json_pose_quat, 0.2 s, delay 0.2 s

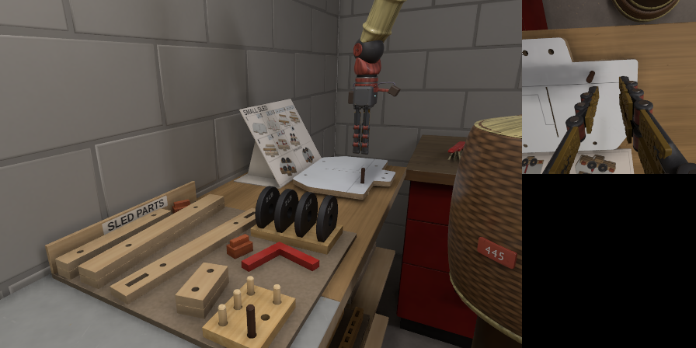R 75 -527 159, 0 0 -100, 76 65 0, 29. Base. Camera 707 321 390, -32 -90 -29, -94 34 -3
{"arm": {"position": [0.075, -0.527, 0.159], "rotation": [0.002, 0.418, 0.909, -0.002], "gripper": 0.029}, "base": [0.000, 0.000, 0.000]}

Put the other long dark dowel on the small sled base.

{"arm": {"position": [0.150, -0.461, 0.166], "rotation": [0.000, 0.418, 0.908, 0.003]}}
